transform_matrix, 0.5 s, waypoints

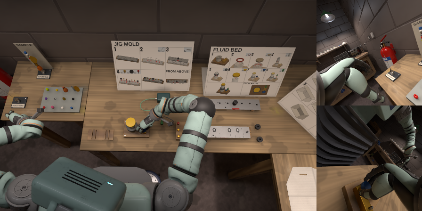R 360 -101 62, -10 18 -98, -46 86 21, 21, tips 13 20 105, 21 53 105, 5 55 106. L 389 474 186, 42 27 -87, -14 -93 -35, 72, tips 13 3 105, 19 -82 106, 5 -82 105. Base. Camera 43 -186 1187, 38 1 -93, 1 -100 0
right matrix: -0.880 -0.464 -0.102 0.360 -0.476 0.860 0.185 -0.101 0.002 0.211 -0.977 0.062; gripper: 0.021; thumb: 0.013 0.020 0.105; index: 0.021 0.053 0.105; middle: 0.005 0.055 0.106
left matrix: 0.898 -0.137 0.418 0.389 -0.265 -0.927 0.266 0.474 0.351 -0.349 -0.869 0.186; gripper: 0.072; thumb: 0.013 0.003 0.105; index: 0.019 -0.082 0.106; middle: 0.005 -0.082 0.105
base: 0.000 0.000 0.000

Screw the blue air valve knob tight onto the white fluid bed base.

right matrix: -0.938 0.339 0.068 0.360 0.346 0.917 0.199 -0.098 0.005 0.210 -0.978 0.060; gripper: 0.003; thumb: 0.016 0.049 0.094; index: 0.018 0.043 0.101; middle: 0.004 0.041 0.099
left matrix: 0.898 -0.137 0.418 0.389 -0.265 -0.927 0.266 0.473 0.351 -0.350 -0.869 0.187; middle: 0.005 -0.081 0.105
